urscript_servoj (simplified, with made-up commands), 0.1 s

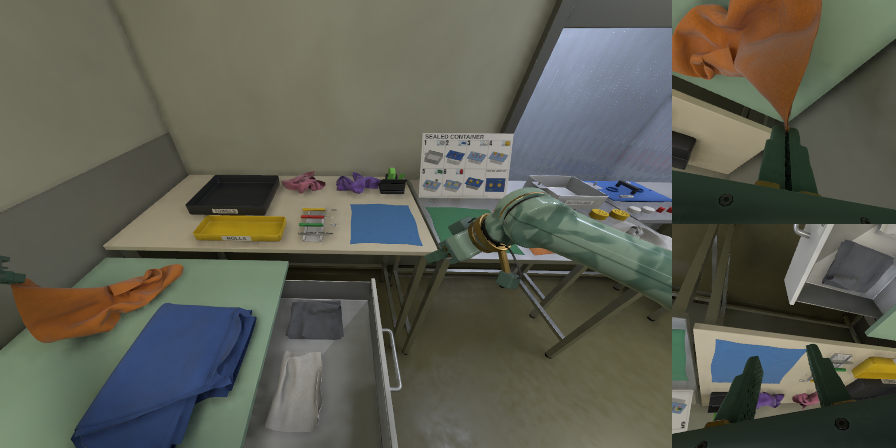R joints 47 70 -41 124 90 -84 50, 471 -303 1047, 49 20 -85, -37 93 0, 44. L joints 57 54 -13 42 77 -80 1, 567 677 1009, 53 11 -84, -19 98 1, 2. Torso joints 377. Base. Head -8 38. Camera 138 -12 1427, 78 -11 -62, -14 -99 0
right: servoj([0.8162, 1.2280, -0.7160, 2.1649, 1.5690, -1.4641, 0.8739])
right: rq_move(153)
left: servoj([0.9868, 0.9364, -0.2331, 0.7340, 1.3374, -1.4027, 0.0237])
left: rq_move(250)
set_torso([0.377])
set_base([0.000, 0.000, 0.0000])
set_head([-0.1404, 0.6637])

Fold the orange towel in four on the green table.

right: servoj([0.8101, 1.2325, -0.7119, 2.1669, 1.5631, -1.4510, 0.8589])
left: servoj([0.9694, 0.9499, -0.2289, 0.7936, 1.3506, -1.4382, 0.0767])
left: rq_move(247)
set_base([0.000, 0.000, 0.0001])
